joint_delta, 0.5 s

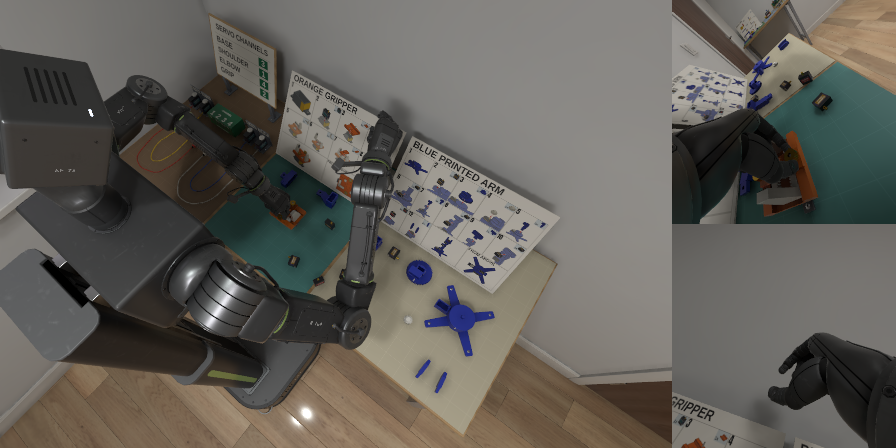R joints 19 27 -11 120 31 -38 31, 583 -146 391, 63 56 -54, 68 -7 73, 11, tips 13 23 104, 13 56 105, 6 36 62, -9 33 56, -18 34 49. L joints 65 39 -111 113 49 -29 9, 348 26 77, 0 0 -100, -16 99 0, 6, tips 13 -26 104, 13 -52 106, 6 -37 58, -9 -34 51, -18 -34 46. Torso joints 845. Base. Camera 80 -445 1049, 32 29 -90, 61 -79 -4

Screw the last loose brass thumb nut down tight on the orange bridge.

R500500500500500501499499t500500500i500499500m499500500r500501499l500500500 L500500500500501500500504t502501500i500499500m500500503r500500503l501500504
